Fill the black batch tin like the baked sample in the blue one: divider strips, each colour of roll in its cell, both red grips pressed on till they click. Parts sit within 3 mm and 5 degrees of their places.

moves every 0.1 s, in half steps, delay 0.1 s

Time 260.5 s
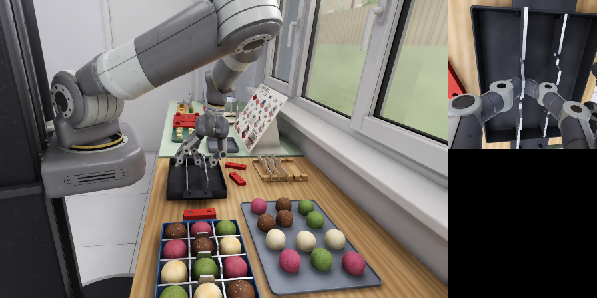C522 R490595452487599496402487486000t500489675i530595676m500509677r470599675e508488364

R500510500504500501500
R501510498504500501500
R501510498504500501500
R501510498504500501500
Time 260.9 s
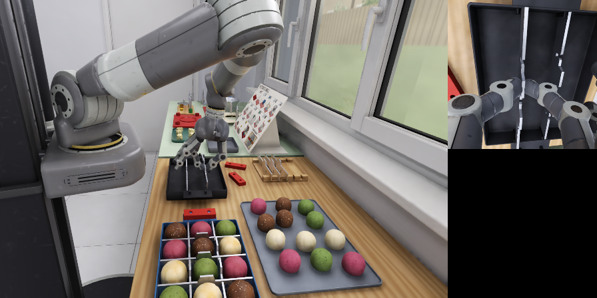C522 R490597452487599498402487486000t500489675i530595676m500509677r470599675e508490363

R499510496
R499512496502500499500e502512492
R499514496
R500496500500500500500
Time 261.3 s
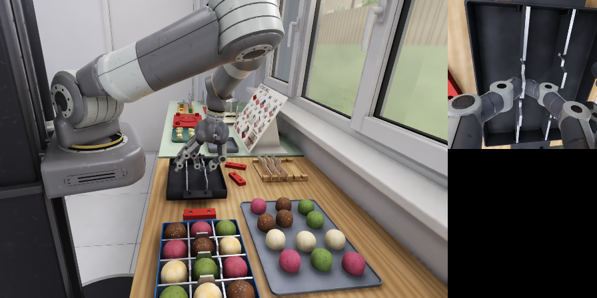C522 R489599452487599500402487485000t500489675i530595676m500509677r470599675e509492362

R501488502
R500494500
hold
hold
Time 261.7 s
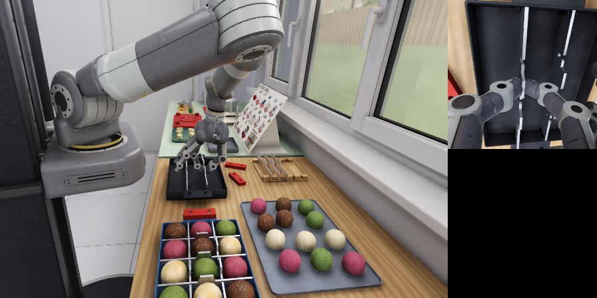C522 R490599452487599500402487485000t500489675i530595676m500509677r470599675e508492362

hold
R501486498
R501472498
R500466500
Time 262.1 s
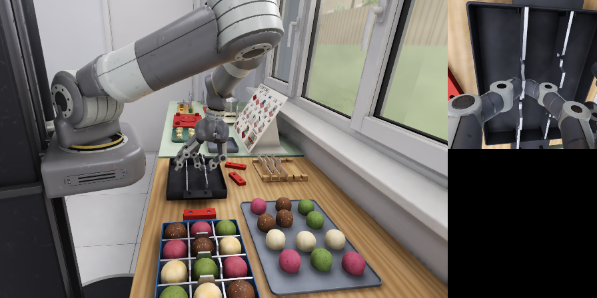C522 R490597452487599500402487485000t500489675i530595676m500509677r470599675e508491361

R500470500
R500482500
hold
hold
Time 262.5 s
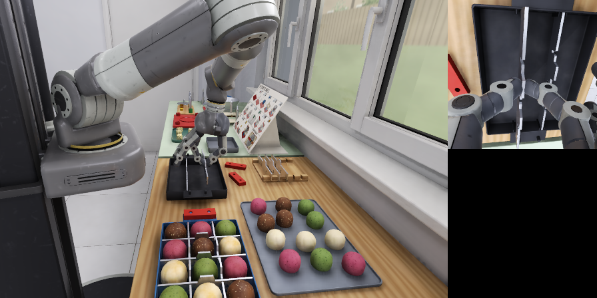C522 R490592452487599500402487485000t500489675i530595676m500509677r470599675e506488360

hold
R500500500498500499500
R502504501494500498500
R502508501494500498500
R500510500
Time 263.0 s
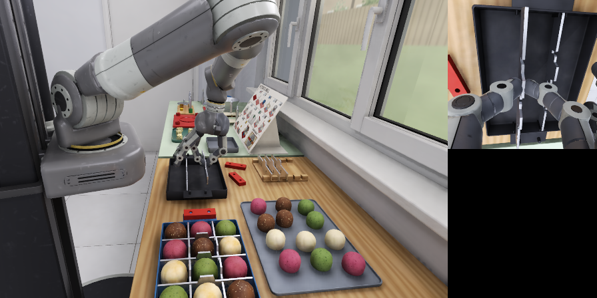C522 R490592452487599498402487486000t500489675i530595676m500509677r470599675e506487362

R500510500
R500510500
R499510502
R499508504502500501500
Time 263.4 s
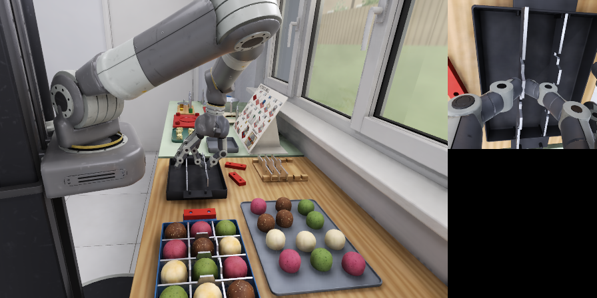C522 R490595452488599496402487486000t500489675i530595676m500509677r470599675e507487364

R499508502504500501500
R500510500504500501500
R501510498504500501500
R501510498504500499500
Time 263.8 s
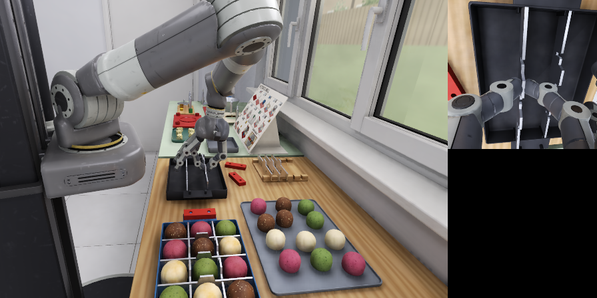C522 R490597452487599498402487486000t500489675i530595676m500509677r470599675e508489363

R499510498504500499500
R499510498
R501510498
R502510501
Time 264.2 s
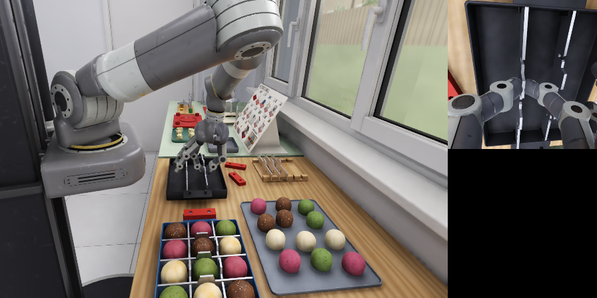C522 R490599452487599501402487485000t500489675i530595676m500509677r470599675e508491361

R500510500
R500510500502500501500
R501510498e504514495
R501510498
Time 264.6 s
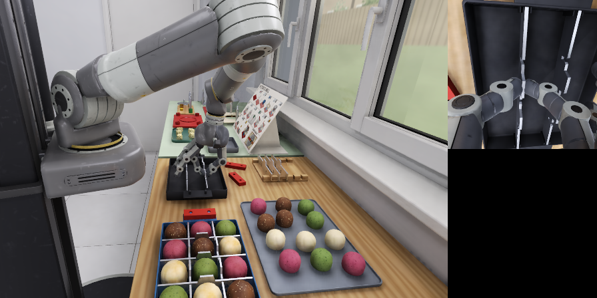C522 R490602452487599501402487485000t500489675i530595676m500509677r470599675e509492362

R500510500
hold
R500500500t500526486m500457471r500499500
hold
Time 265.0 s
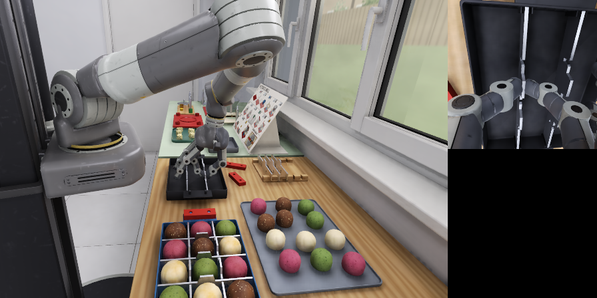C522 R490603452487599502402487485000t500489675i530595676m500509677r470599675e509494361

hold
R500500500r500497501
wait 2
Rt500520490m500466480
Rt500507497m500487495r500501500
Rt500499500m500501500
Rt500498500m500502500
Rt500497500m500503500
Rt500496500m500503500
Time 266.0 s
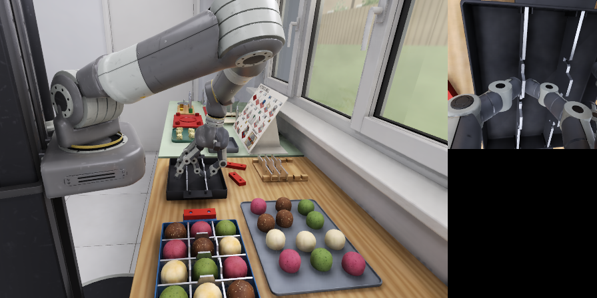C522 R490603452487599502402487485001t500487675i530595676m500512678r470597676e509493361

Rt500494500i500514493m500505500r500513492
Ri500520489r500517490
Ri500522486r500518489
Rt500499501i500515489m500501500r500515489
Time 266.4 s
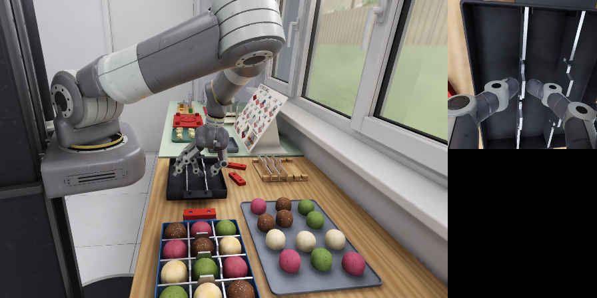C522 R490603452487599502402487485010t500482675i530606671m500516678r470606670e509494361

R500496500i500511491r500512491
R500476500i500507494
R504454501i500505496r500505496
R524446511t500504499i500501500m500494498r500500499
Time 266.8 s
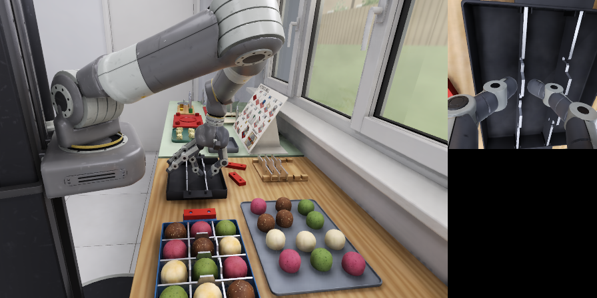C522 R490601452487599502402487485013t500481676i530622659m500517678r470623659e508492361

R550452523t500501500i500501499m500499500r500501499e495484511
R572472533498500501500t500505498i500497502m500493498r500499501e511498526
R586492541t500499500i500501499m500501501r500502499e521508542
R591502545498500499500t500499500i500505496e524512548
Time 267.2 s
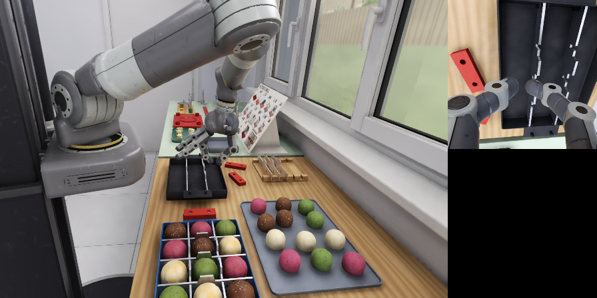C522 R502591457486599501402487485006t500484675i530620661m500513677r470625657e509489365

R592500543499500498500i500505496m500503501e523516550
R592500543i500503497
R594502544499500498500
R594500544i500501499r500502498e519516557
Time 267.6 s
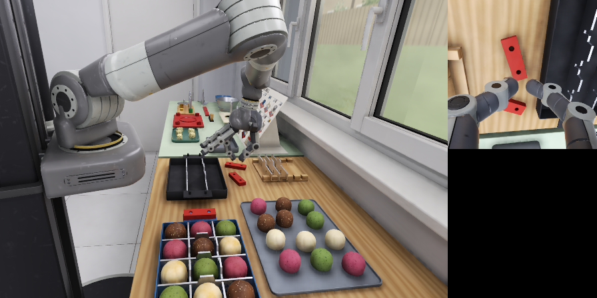C522 R520591466486599500402486485009t500483675i530624658m500515678r470623658e512492373

R592500543i500503497e519520557
R592500541499500498500e518522561
R594500544e515522565
R592502543499500496500e512524568
